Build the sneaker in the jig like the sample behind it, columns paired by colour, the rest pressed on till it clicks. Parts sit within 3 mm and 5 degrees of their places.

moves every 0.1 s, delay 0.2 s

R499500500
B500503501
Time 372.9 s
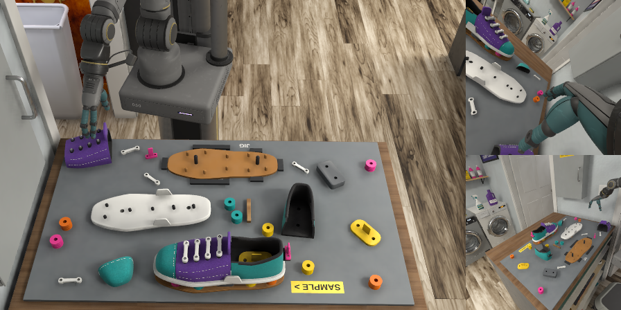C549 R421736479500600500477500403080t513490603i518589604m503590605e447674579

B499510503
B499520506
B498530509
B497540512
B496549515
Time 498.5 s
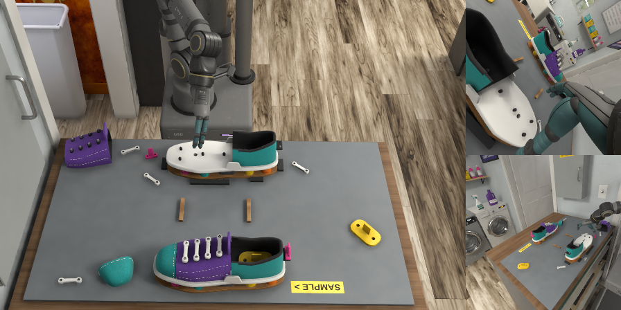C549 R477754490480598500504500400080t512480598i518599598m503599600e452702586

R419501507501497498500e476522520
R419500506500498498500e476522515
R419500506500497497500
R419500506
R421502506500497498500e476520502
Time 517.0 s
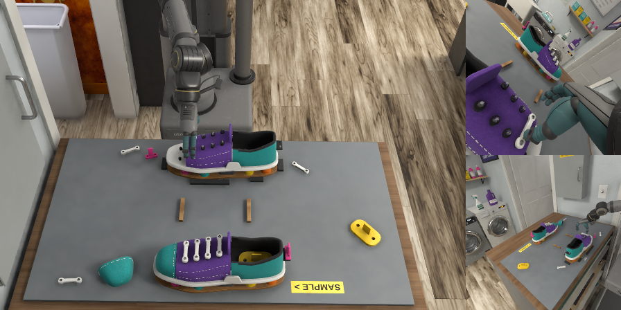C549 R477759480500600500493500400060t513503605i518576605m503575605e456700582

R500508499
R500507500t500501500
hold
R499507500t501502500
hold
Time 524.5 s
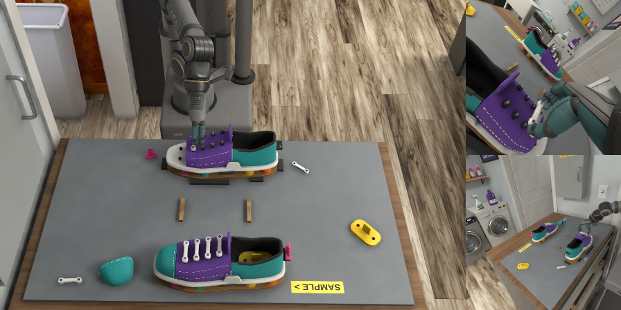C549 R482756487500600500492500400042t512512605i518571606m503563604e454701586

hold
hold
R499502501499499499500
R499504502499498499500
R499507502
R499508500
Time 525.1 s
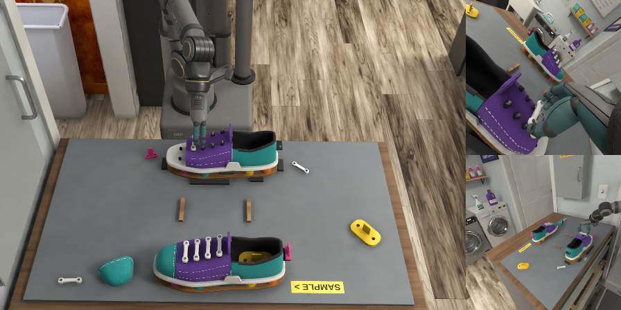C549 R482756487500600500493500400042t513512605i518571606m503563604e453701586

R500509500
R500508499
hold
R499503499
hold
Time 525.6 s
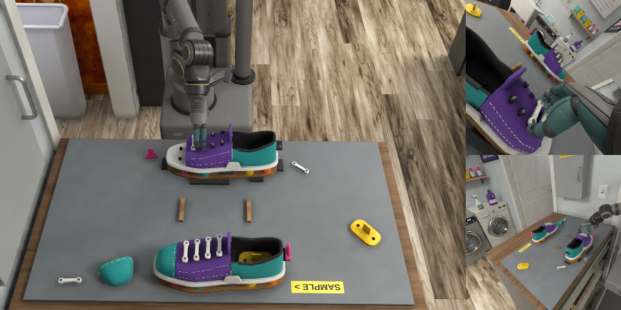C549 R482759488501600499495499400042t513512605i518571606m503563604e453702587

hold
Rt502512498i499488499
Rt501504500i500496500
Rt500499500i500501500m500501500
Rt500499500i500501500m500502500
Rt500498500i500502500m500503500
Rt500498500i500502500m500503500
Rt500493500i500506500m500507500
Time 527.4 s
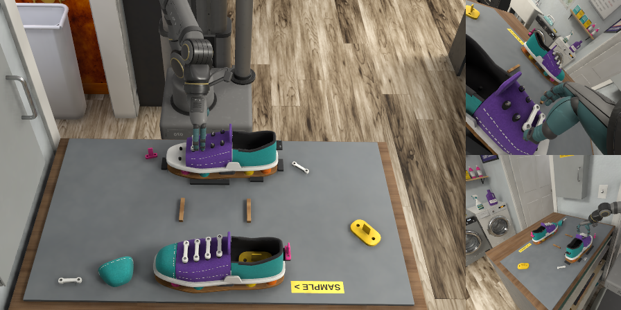C549 R482757485501600499494499400060t513503605i518576606m503575605e454701585

R500506484
R500509492
R500510497
R499511500
R499513500t500502500
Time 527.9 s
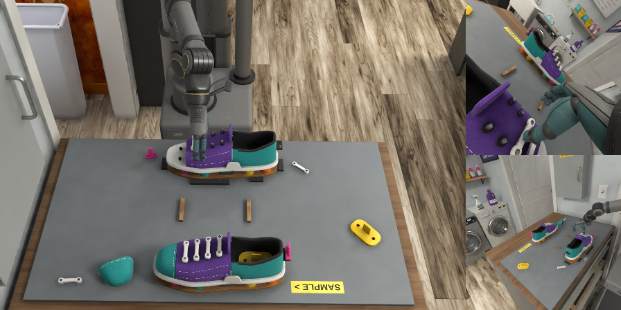C549 R483758478500600500495500400061t512501605i518576606m503575605e459699578

R499515500
R499516500t500503500
R499517500t501504501
hold
Rt501505501
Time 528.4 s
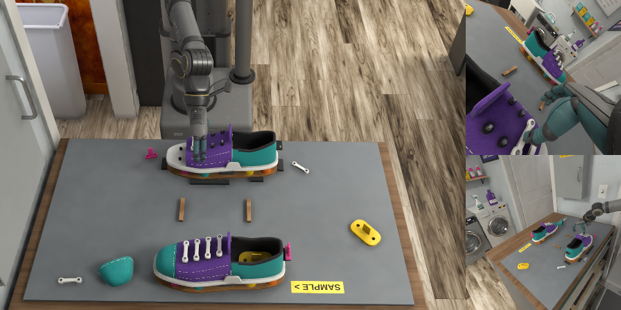C549 R483758478501600502495502400062t512501604i518576606m503575605e459698577

R499511501t502505501
R498506501t502506501
R498500500
R498495500
R499492499t502505501
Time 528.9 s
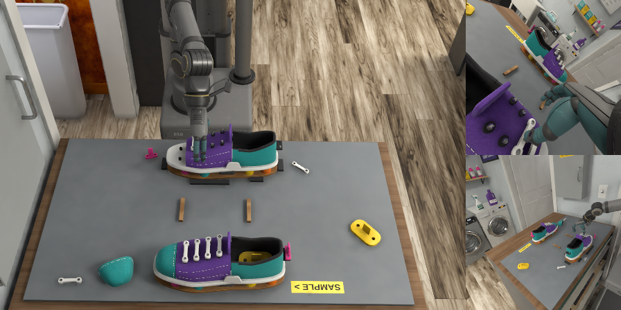C549 R483758478501600503495503400061t512502604i518576606m503575605e460698576

R499491499
R500493499t500499500
Rt499497500
hold
hold
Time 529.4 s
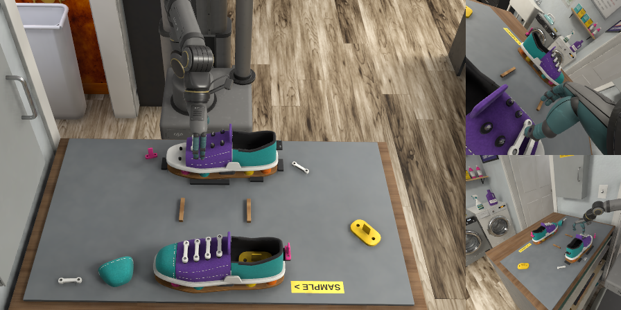C549 R483756478500600500495500400057t514506605i518576606m503575605e459699578

R499500500
hold
R499499500
R499497499
R499496499
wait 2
R500499500
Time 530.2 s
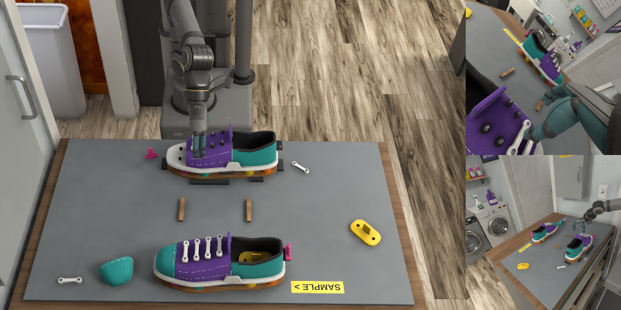C549 R483755478500600500495500400059t513504605i518576606m503575605e459699578

hold
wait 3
R499498499
R499492499e497492498
R499482499e497483498
R500473499e497475499
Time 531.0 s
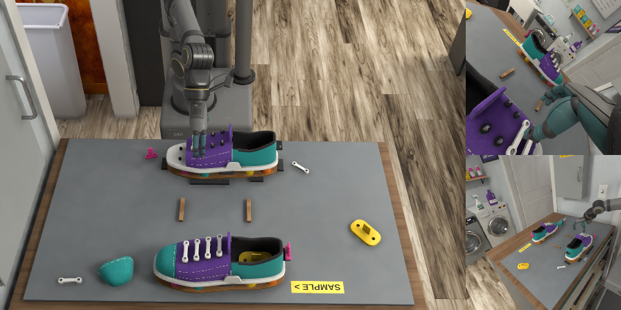C549 R483754478500600500495500400059t513504605i518576606m503575605e458699579

R500467499e499473500
R500469499e499473500
R499471500e500473500
R499475500e500473500
R499481500e501474500
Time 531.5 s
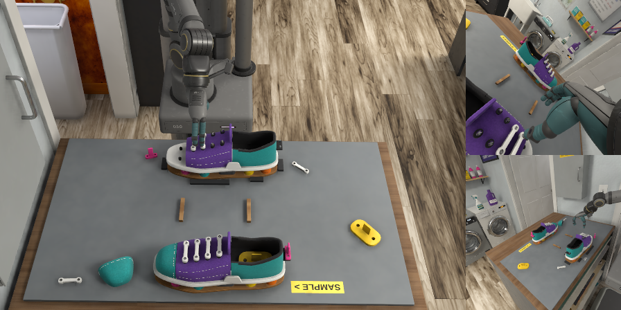C549 R483743478500600500494500400059t513504605i518576606m503575605e457690578

R500489499
hold
hold
hold
hold
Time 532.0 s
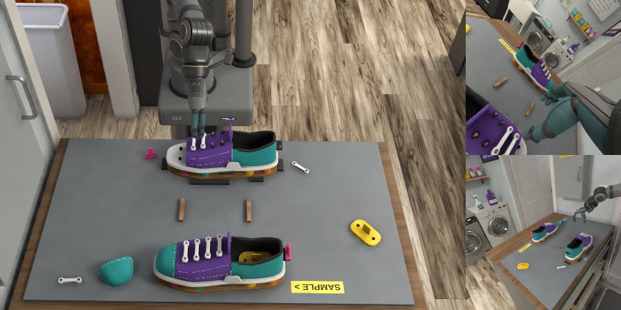C549 R483737478500600500494500400059t513504605i518576606m503575605e458681578

R494503492500505498500t500497500i500502500m500503500
R488508483500512495500t500491500i500508500m500509500
R480513472499520492500t500486498i500513499m500514500
R476517465498525491500t500485496i500514497m500515498
R473519461497528490500i500509497
R472519460496530490500
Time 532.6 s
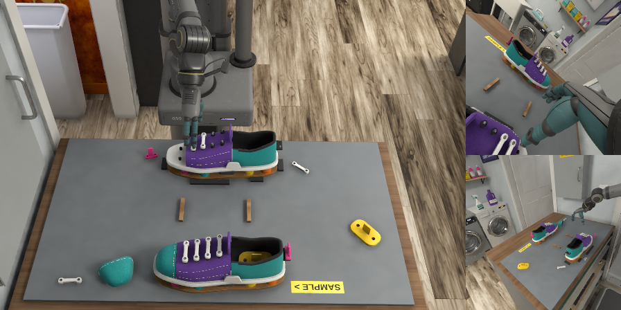C549 R479739472506600499480500402079t513494604i518586605m503586606e461680575

R472519459494530490500
R472520460493530490500
R472520460492530491500
R472520460492531491500
R473520460491531492500
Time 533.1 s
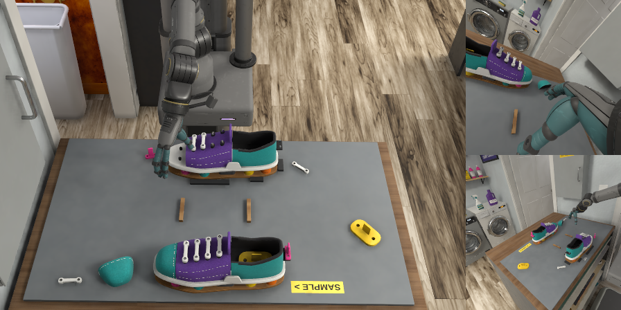C549 R468748455518598488441501419080t513486601i518592603m503593604e472680560

R473520460491530493500
R472521457491527495500
R470522453492523496500
R466526446494515498500
R462529440497508499500
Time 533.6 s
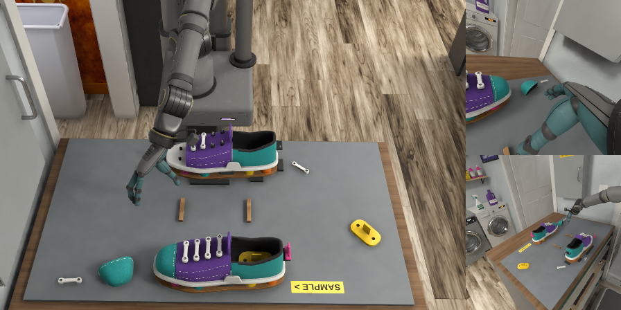C549 R457756437519593468413501451080t513486601i518592603m503593604e482686542

R459531436
R459530437
R465527447
R473522460
R484513476
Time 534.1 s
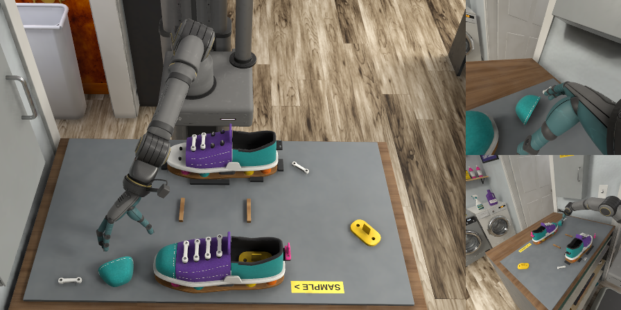C549 R441768412516592464408501460080t513486601i518592603m503593604e478705518

hold
hold
hold
hold
R499500500
hold
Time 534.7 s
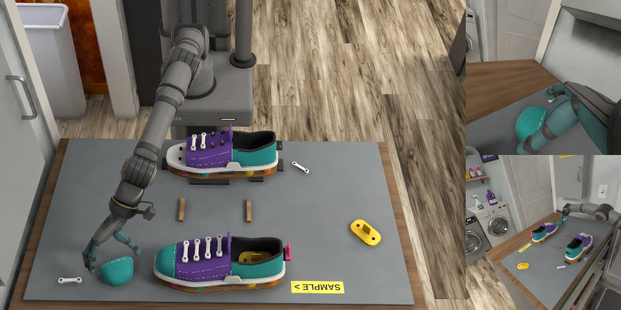C549 R435773404516592463408500460080t513486601i518592603m503593604e470719509

R499505501
R499515501
R499523501499500500500
R499526501
R500520501t500505502i500495502m500495501
hold
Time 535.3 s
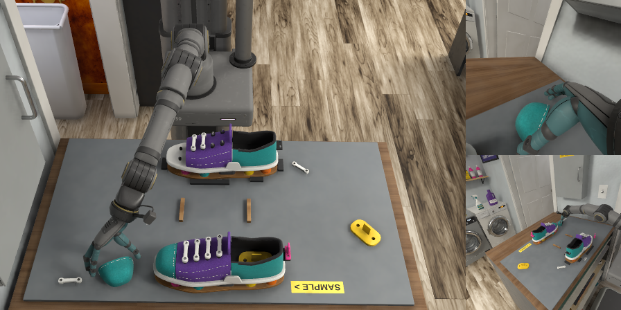C549 R435778404516591463408500460080t513486601i518592603m503593604e470720509

hold
R499500500t500503501i500497501m500497501
Rt500502501i500498501m500493501
Ri500493501
Rm500495500
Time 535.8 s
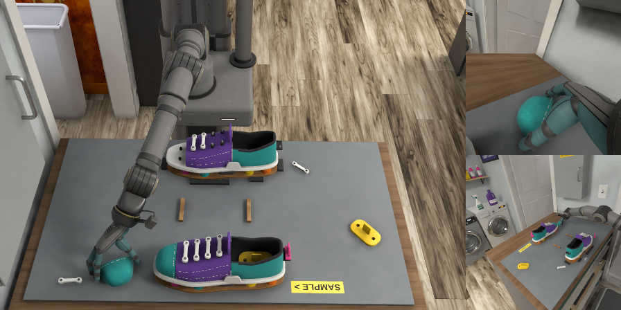C549 R435782404516591462408500460080t513491603i518587605m503588605e471722508

Rt500502501m500495500
Rt500506501i500497500m500495500
R500500500t500504501i500496500m501500500
Rt499500500
Rt500499500i500497500
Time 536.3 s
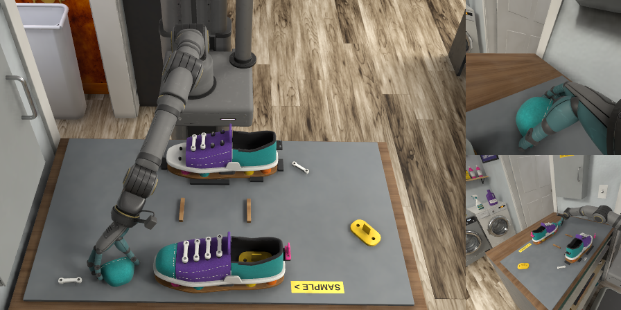C549 R435782404516591462408500460076t513492604i518579606m503581605e471722508

Rt500502501i500499500m500498500
Rt500512502i500495500m500496500
Rt500520503i500490500m500493500
Rt500521502i500488500m500492500
R500494502t500519502i500486500m500489500
R501484505
R506474517t500518501
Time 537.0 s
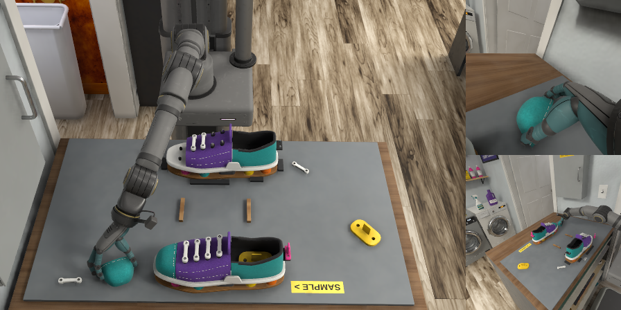C549 R435782404516591462408500460068t513498605i518575606m504581605e471722508

R512470536
R519470555
R524472567
R525473571500502500500
R525475570501505500500
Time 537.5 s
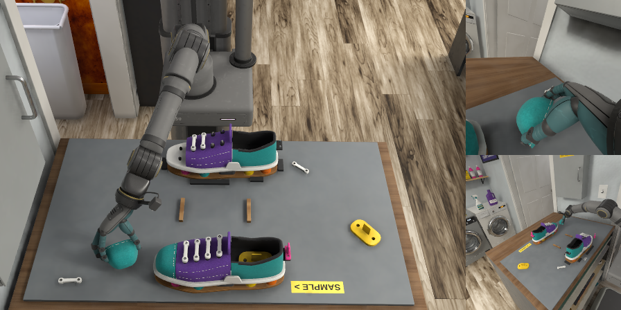C549 R439773414516591462408500460066t513498605i518574606m504580605e476708516

R523480563501513499500
R520487552502524499500
R516493542501534499500
R514495536501539500500
R514496534500541501500
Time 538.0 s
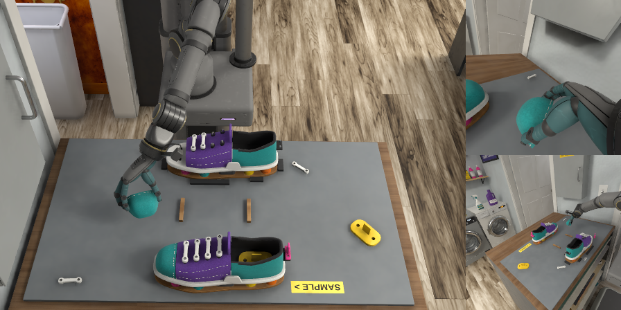C549 R449763441512591460404500471066t513498605i518574606m504580605e490691538

R514496534500541501500
R515497533500541500500
R515498533500541500500
R515498532501541500500
R514498532501541500500
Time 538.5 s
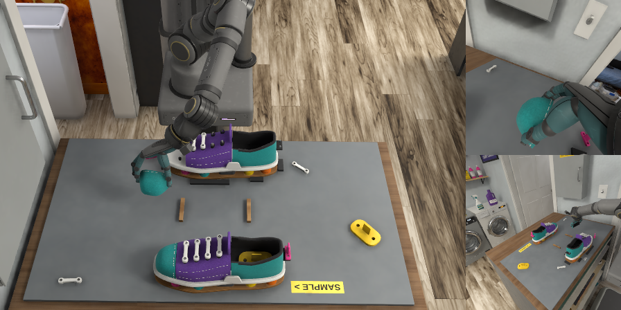C549 R454762456489591460404501527066t513498605i518574606m504580605e504695542

R514498532501541500500
R514498532501541500500
R514499532501541500500
R514500532500541500500
R513504531500540499500
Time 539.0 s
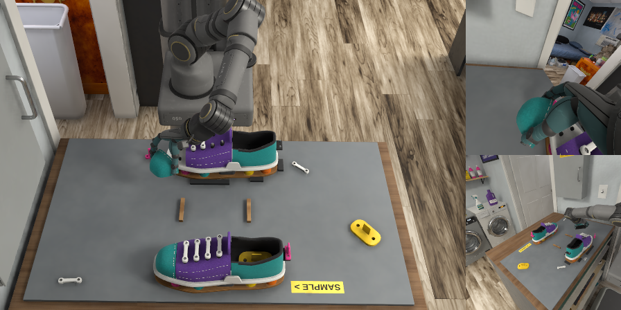C549 R459761470469591473434501576066t513498605i518574606m504580605e509701539

R512508530500538499500
R510512526501534499500
R508514521501527500500
R505512514501519500500t501518501i499487499
hold
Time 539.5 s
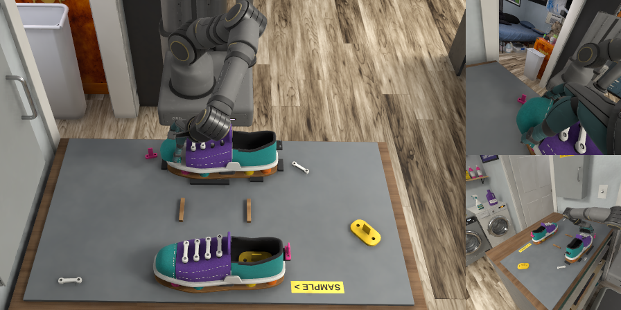C549 R464763483460591493484501599066t513498605i518574606m504580605e510705535

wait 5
R499500500
hold
hold
R499501502501499499500
R499502503502498499500
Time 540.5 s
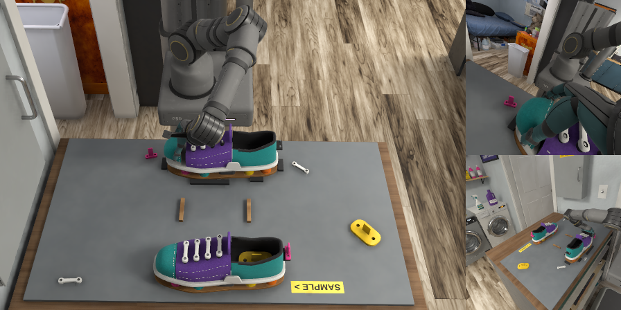C549 R466767487459591500501500600066t513497605i518573606m504579606e510706533

R502504503
R506505501501498500500
R507507500
R505508500
R501509500
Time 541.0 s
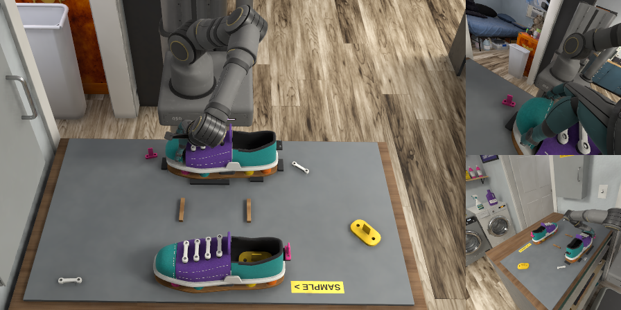C549 R467768488460592501499499600066t513497605i518573606m504579606e510706534

R500507500
R499505500
Ri499489500m500493500
hold
hold
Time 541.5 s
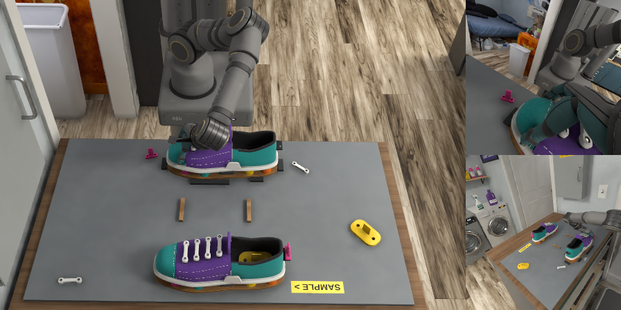C549 R468771488460592501498499600066t514496605i517573605m504578605e511708533

Rt500510502i500494500m500496500
Rt500499500i501500500m500499500
Ri500501500m500501500
Rt500499500i500502500m500502500
Rt500499500i500502500m500502500
Rt500499500i500503500m500503500
Rt500493497i500512499m500509500
Rt500490495i500515498m500510499
Rt499490495
Rt499497498m500504499
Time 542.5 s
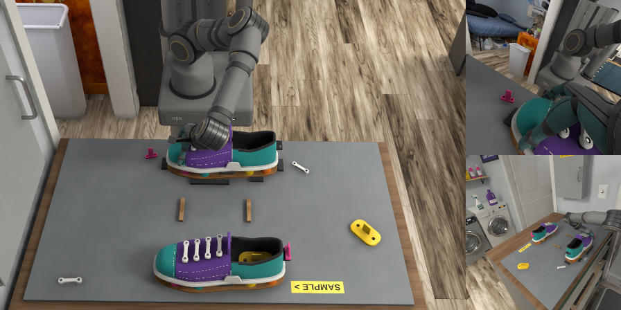C549 R468771488460592500498499600080t514490603i517582606m504586606e511708533

R499500499t500502501
Rt501504503
hold
R499500500t500502501
R499500500500500496500
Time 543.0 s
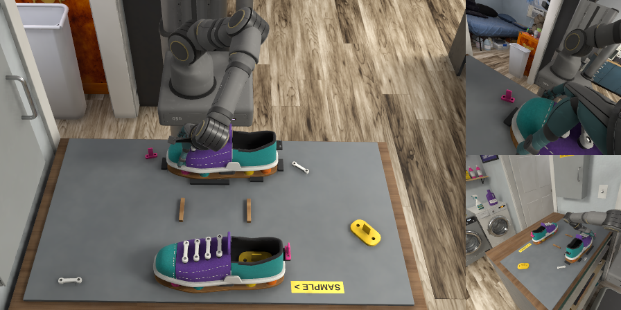C549 R468771488460592501498499600080t514486602i518591604m503591605e511708533

R498499500500500488500t499501500
R496499500500500481500
R495499500500500477500
R495499500499500477500
R495499500499500477500
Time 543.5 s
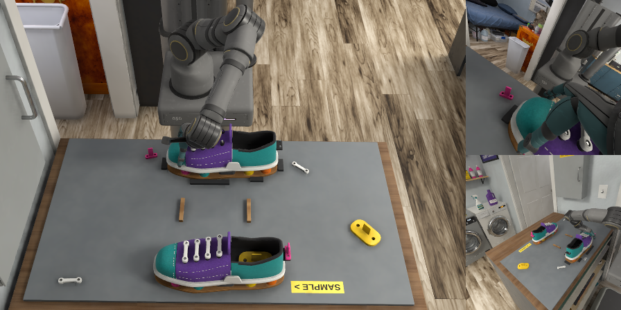C549 R468771488473596501498499600080t513488602i517591604m503591605e509706533

R496499500499500481500
R497500500500500488500
hold
R500500500
Rt500504502i500494502m500495501
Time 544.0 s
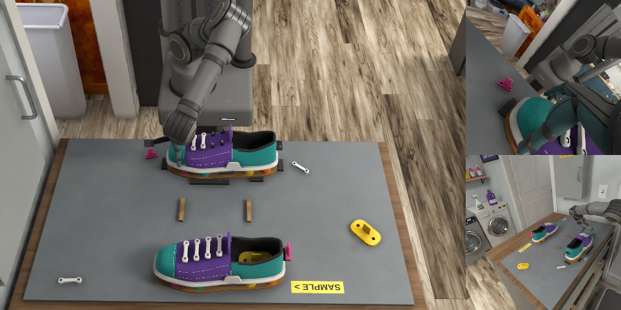C549 R467771488499600500498500600080t513488602i517591604m504591605e500701531

hold
Rt500504502m500495501
Rt500503501i500496500m500495500
Rt500503501i500495500m500496500
Rt500505501m500496500
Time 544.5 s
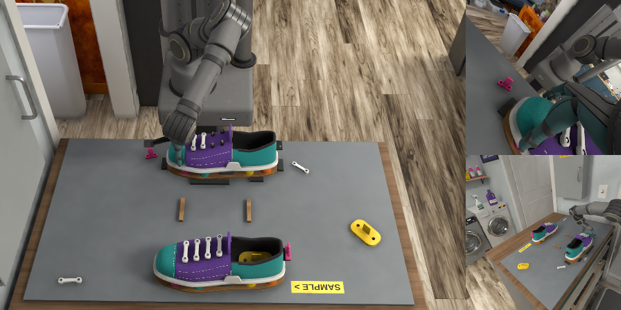C549 R468771488500600500498500600080t513491604i517585605m504587606e500701530

Rt500505500i500495500m500495500
Rt500505500i500495500
Rt500499500i500495500m500495500
Ri500495500m500501500
Ri500495500m500501500
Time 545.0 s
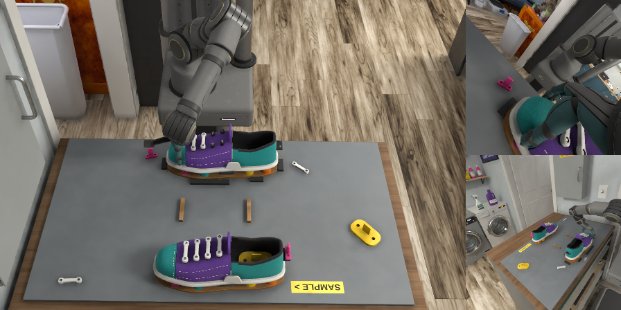C549 R468771488499600500498500600070t513496604i517577605m504581605e500701530

Ri500495500
Rt500506501i500497500m500498500
Rt500520503i500489500m500493500
Rt501534501i500480498m500488499
Rt501538499i500476497m500488499
R499501500i499476496m500487499
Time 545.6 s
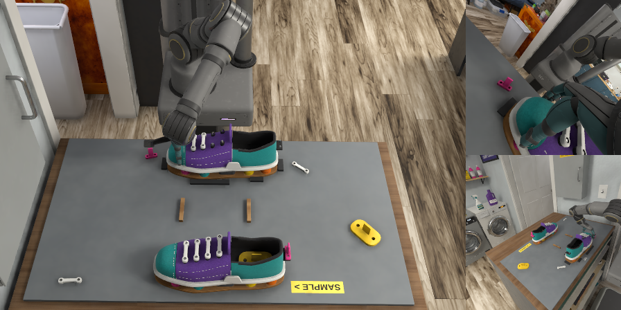C549 R468771488499600500498500600068t513496605i517573605m504579605e500701530

R499503500t500536497i499476496
R500506500
R500508500
R500510500
R500512499
R500513499
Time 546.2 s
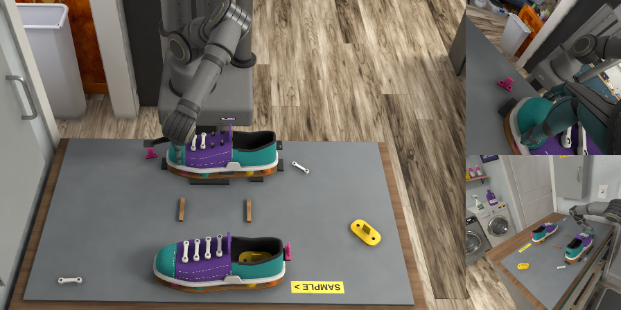C549 R467772488499600500498500600064t514497605i518572605m503577605e500701530

R500514499
hold
hold
R501510498501500499500t500520502i500489500m500495500
R501506498t500501500i500500501m500500501
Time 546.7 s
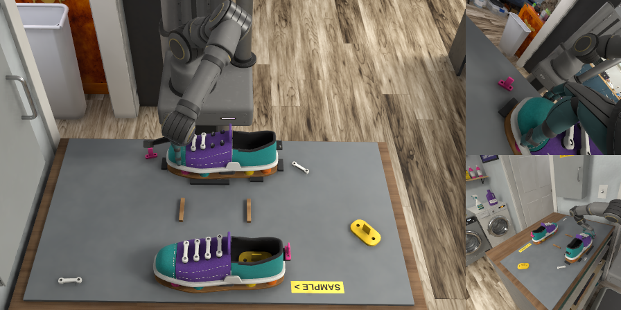C549 R467773489499600499499501600065t513496605i517570605m504576605e500701530

R501501498t500499500i500501500m500501500
R501497498t500499500i500501500m500502500
R501495499t499498500i500501500m500502500
Rt499498500i499502500m500502500
Rt499492497i499512500m500510500
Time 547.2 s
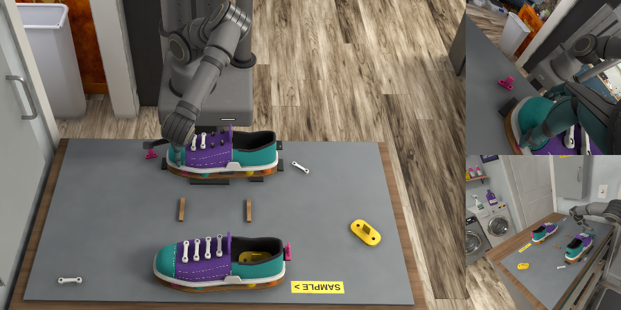C549 R467772488500600500499500600070t514494604i518573605m504579605e500701530

Rt500490495i499521496m500514499
Rt500493497i500516497m500510499
Rt500498499i501507498
Rt500503502i501497501m500497501
Rt500505502i500492502m500495501
